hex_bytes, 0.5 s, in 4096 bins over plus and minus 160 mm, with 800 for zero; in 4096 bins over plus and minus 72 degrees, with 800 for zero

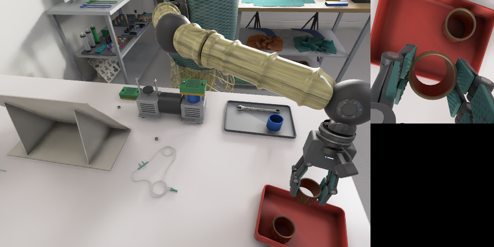R 275 494 251, -11 96 -26, -92 0 39, 51. Base. Camera 603, -4 71 71, 100 5 0

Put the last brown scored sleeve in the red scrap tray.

893731921800800800A21802800801
